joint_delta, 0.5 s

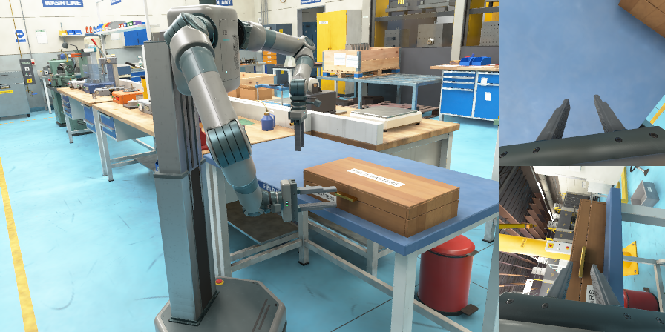R joints 41 40 -122 96 -75 -81 45, 512 -183 61, 94 35 1, 1 1 -100, 41. L joints 74 63 -123 139 -134 68 -93, 314 307 97, 0 0 -100, -2 -100 0, 56. Torso joints 919. Base. Camera 647 -1447 566, -30 91 -30, 95 29 -5

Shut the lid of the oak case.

R515595475639521527396544 L500500500499500500500500 B500500500
